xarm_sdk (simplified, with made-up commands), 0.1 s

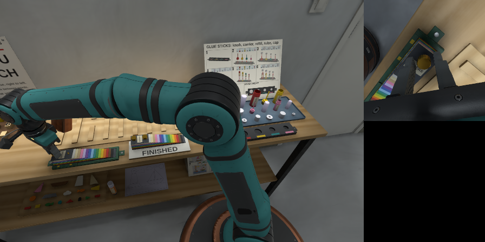R 445 669 844, 0 -1 -100, 68 73 -1, 29. Camera -89 344 1448, 67 -21 -71, -27 -96 2
arm.set_servo_cartesian([444.9, 669.0, 843.6, -179.7, 0.1, 137.3])
arm.set_gripper_position(225)

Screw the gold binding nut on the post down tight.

arm.set_servo_cartesian([445.0, 669.1, 843.0, -180.1, 0.2, 171.3])
